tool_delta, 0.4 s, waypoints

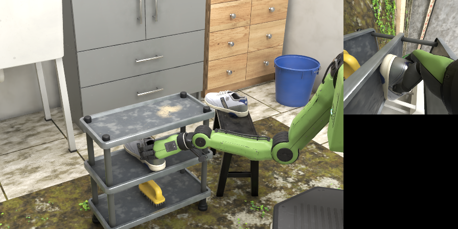R -69 887 1430, -50 50 71, -82 0 -58, 62, tips 15 11 125, 21 93 128, 4 83 126, -12 88 122. Camera 1217, 0 45 89, 100 0 0

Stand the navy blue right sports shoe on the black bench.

R491501491497491498481t502537491i499489501m500485497r500499500
